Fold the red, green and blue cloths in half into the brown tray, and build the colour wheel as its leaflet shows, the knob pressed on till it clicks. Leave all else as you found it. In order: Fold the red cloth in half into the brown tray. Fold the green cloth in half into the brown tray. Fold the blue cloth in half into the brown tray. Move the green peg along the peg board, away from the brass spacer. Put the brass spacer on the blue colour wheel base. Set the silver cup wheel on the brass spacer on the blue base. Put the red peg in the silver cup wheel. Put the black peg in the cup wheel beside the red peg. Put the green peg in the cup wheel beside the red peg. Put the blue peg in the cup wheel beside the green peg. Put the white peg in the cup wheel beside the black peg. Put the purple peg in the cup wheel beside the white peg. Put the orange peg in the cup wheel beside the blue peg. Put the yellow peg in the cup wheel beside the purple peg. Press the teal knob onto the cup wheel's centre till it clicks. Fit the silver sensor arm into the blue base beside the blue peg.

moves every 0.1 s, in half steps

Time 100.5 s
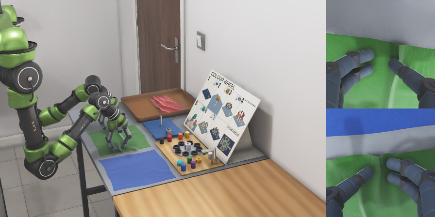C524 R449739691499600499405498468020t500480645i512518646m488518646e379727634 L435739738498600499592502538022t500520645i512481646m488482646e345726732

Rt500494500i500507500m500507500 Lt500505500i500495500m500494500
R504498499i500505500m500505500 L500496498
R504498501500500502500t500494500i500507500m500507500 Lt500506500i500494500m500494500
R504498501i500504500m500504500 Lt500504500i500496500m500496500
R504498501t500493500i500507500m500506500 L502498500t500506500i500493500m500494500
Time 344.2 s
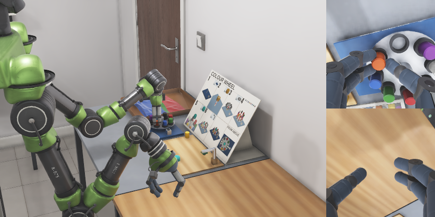C524 R502710557508600503405506532040t500471645i512527646m488528647e429724552 L491729734500600497496503600011t500514646i512485647m488487647e420705680

Lt500502500i500498500m500498500
Lt500503500i500496500m500496500
Lt500504500i500496500m500496500
hold
Li500499500
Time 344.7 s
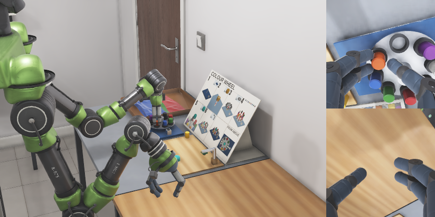C524 R502710557508600503405506532040t500471645i512527646m488528647e429724552 L491729734500600497496503600020t500519646i512481647m488482647e420705680

Li500501500
hold
Li500501499
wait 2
L498492498
L498484498
L498470498
L502460498500502500500
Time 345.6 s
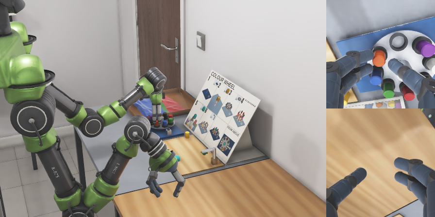C524 R502710557508600503405506532040t500471645i512527646m488528647e429724552 L491726734500600497496503600020t500519646i512482646m488482647e421705680

L518458488500510500500
L539462479502520500500
L553472470502530500500
L557482467502534500500
L557490467502538500500
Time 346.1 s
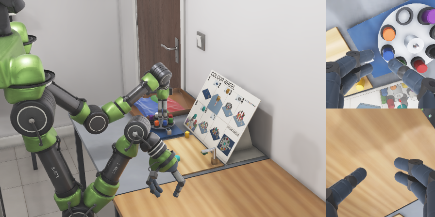C524 R502710557508600503405506532040t500471645i512527646m488528647e429724552 L499720730500600498511502599020t500519646i512482646m488482647e426701680

L555494467502538500500
L555500467502540500500
L555506469502540498500
L557518467502540498500
L561526466502538498500
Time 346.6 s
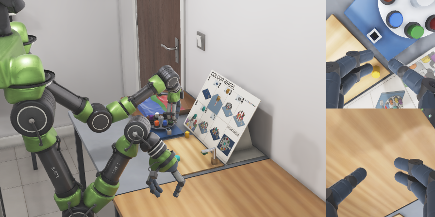C524 R502710557508600503405506532040t500471645i512527646m488528647e429724552 L513722722499600500543501590020t500519646i512482646m488482647e431698677

L564530464502530498500
L564530464502522498500
L553530470500512498500
L540528476500508500500
L522524488
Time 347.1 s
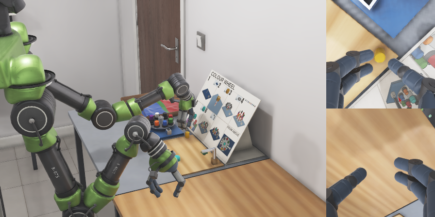C524 R502710557508600503405506532040t500471645i512527646m488528647e429724552 L525729716499600500555500584020t500519646i512482646m488482647e436693675

L509518494
hold
hold
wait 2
L498500500
L496502501500500498500
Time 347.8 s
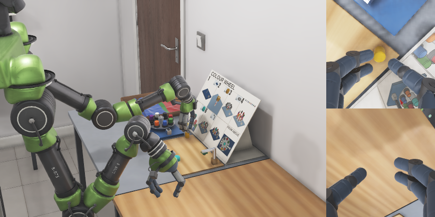C524 R502710557508600503405506532040t500471645i512527646m488528647e429724552 L526731716499600500555500583020t500519646i512482646m488482647e436693674

L496504501
L496508501
L496510501
L496512501
L498512500
